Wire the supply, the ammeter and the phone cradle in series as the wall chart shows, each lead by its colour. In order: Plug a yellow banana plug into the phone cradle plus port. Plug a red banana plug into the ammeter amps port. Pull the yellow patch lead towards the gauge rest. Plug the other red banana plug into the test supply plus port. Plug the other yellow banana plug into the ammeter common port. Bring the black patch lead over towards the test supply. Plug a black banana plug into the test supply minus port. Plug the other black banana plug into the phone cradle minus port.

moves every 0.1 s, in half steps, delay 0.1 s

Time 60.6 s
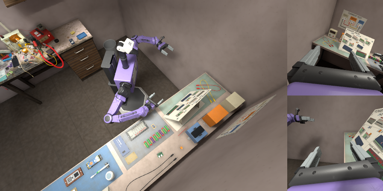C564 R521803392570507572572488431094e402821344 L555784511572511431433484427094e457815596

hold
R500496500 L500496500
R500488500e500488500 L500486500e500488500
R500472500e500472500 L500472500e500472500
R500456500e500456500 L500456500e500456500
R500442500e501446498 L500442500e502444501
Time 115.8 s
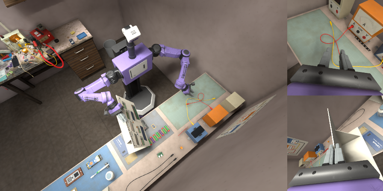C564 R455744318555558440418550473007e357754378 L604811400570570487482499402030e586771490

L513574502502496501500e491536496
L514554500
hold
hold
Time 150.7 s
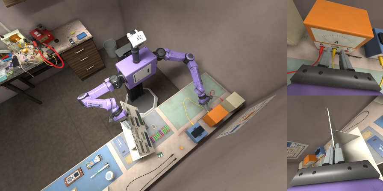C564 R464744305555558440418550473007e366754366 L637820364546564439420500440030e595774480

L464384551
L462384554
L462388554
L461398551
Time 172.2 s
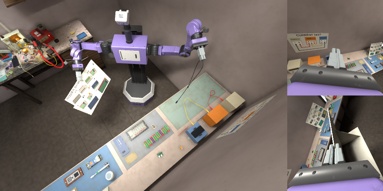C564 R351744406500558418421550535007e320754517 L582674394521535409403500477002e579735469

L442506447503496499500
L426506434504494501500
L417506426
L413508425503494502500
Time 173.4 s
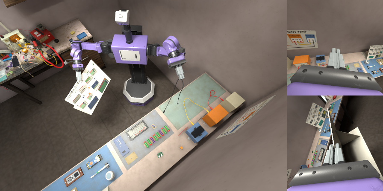C564 R351744406500558418421550535007e320754517 L548677362529539413405500468002e560725449

L428506438502494501500
L443504452
L466502472
hold
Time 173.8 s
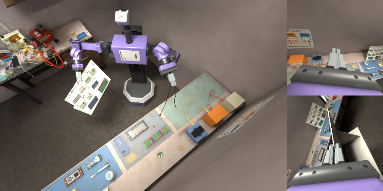C564 R351744406500558418421550535007e320754517 L535678351532541414406500465002e548721442

hold
L502500501500500500500
hold
hold
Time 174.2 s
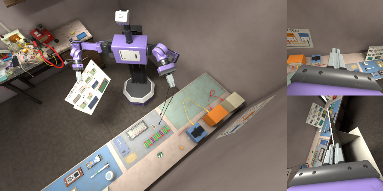C564 R351744406500558418421550535007e320754517 L533679349532541414406500465002e546720441

hold
hold
hold
hold
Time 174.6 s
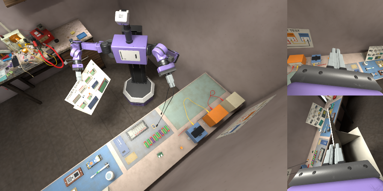C564 R351744406500558418421550535007e320754517 L533679349532541415406500465002e546720441

hold
hold
hold
hold
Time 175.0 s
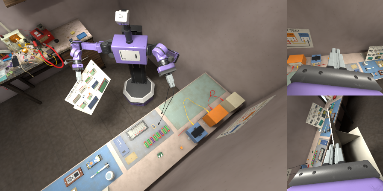C564 R351744406500558418421550535007e320754517 L533679349532541415406500465002e546720441

hold
hold
hold
hold
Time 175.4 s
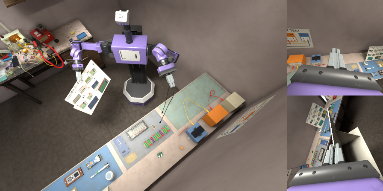C564 R351744406500558418421550535007e320754517 L533679349532541415406500465002e546720441

hold
hold
hold
hold
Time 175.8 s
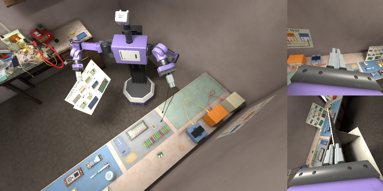C564 R351744406500558418421550535007e320754517 L533679349532541415406500465002e546720441

hold
hold
hold
hold
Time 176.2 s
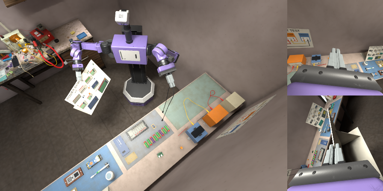C564 R351744406500558418421550535007e320754517 L533679349532541415406500465002e546720441

hold
hold
hold
hold
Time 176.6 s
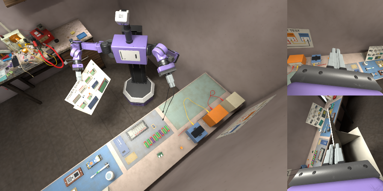C564 R351744406500558418421550535007e320754517 L533679349532541415406500465002e546720441

hold
hold
hold
hold
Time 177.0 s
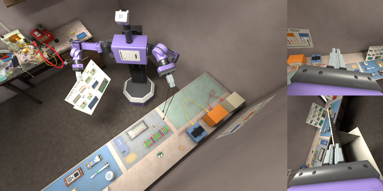C564 R351744406500558418421550535007e320754517 L533679349532541415406500465002e546720441

hold
hold
hold
hold
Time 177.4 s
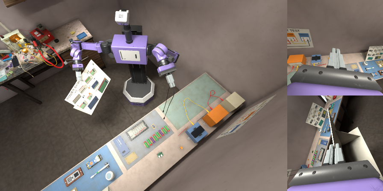C564 R351744406500558418421550535007e320754517 L533679349532541415406500465002e546720441

hold
hold
hold
hold
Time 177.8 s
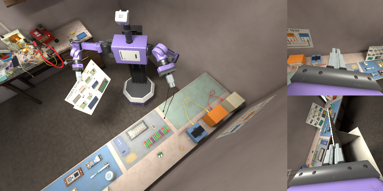C564 R351744406500558418421550535007e320754517 L533679349532541415406500465002e546720441

hold
hold
hold
hold
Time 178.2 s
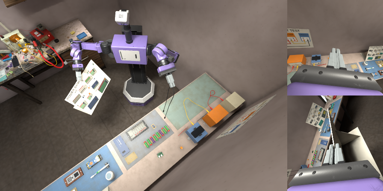C564 R351744406500558418421550535007e320754517 L533679349532541415406500465002e546720441

hold
hold
hold
hold
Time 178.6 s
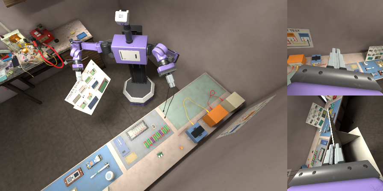C564 R351744406500558418421550535007e320754517 L533679349532541415406500465002e546720441

hold
hold
hold
hold
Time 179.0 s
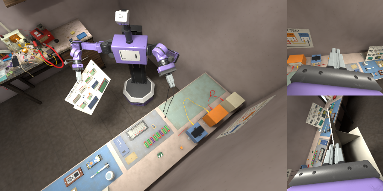C564 R351744406500558418421550535007e320754517 L533679349532541415406500465002e546720441

hold
hold
hold
hold
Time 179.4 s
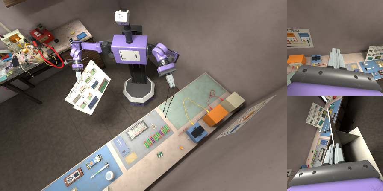C564 R351744406500558418421550535007e320754517 L533679349532541415406500465002e546720441

hold
hold
L506520506
L508540513
L514562519
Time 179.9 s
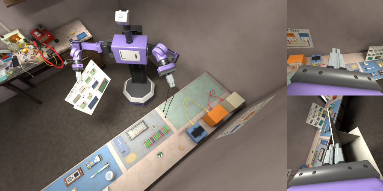C564 R351744406500558418421550535007e320754517 L533679350532541414406500465002e546721441

L519570522
L519574522
L518574524e555552515
L520576525e553554518
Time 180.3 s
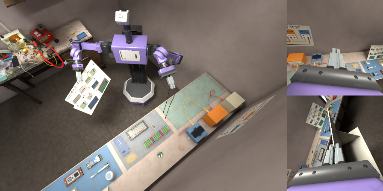C564 R351744406500558418421550535007e320754517 L536689352532540414406500465002e556728443

L523582527503498502500
L535588535505496503500
L545594544508496503500
L556600554511494505500
